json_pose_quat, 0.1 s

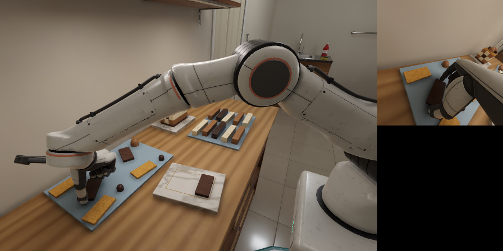R 789 289 31, 14 10 -98, 62 -79 1, 60, tips 22 10 176, 21 122 178, 9 62 105, -14 57 94, -30 55 85. Base. Camera 261 506 509, 46 -75 -47, -85 -52 -1
{"arm": {"position": [0.789, 0.289, 0.031], "rotation": [0.023, -0.941, -0.327, -0.084], "gripper": 0.060, "thumb": [0.022, 0.010, 0.176], "index": [0.021, 0.122, 0.178], "middle": [0.009, 0.062, 0.105], "ring": [-0.014, 0.057, 0.094], "little": [-0.030, 0.055, 0.085]}, "base": [0.000, 0.000, 0.000]}

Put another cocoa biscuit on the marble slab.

{"arm": {"position": [0.789, 0.289, 0.032], "rotation": [0.022, -0.941, -0.327, -0.084], "gripper": 0.045, "thumb": [0.022, 0.016, 0.176], "index": [0.021, 0.117, 0.178], "middle": [0.009, 0.062, 0.101], "ring": [-0.014, 0.057, 0.090], "little": [-0.030, 0.056, 0.081]}}
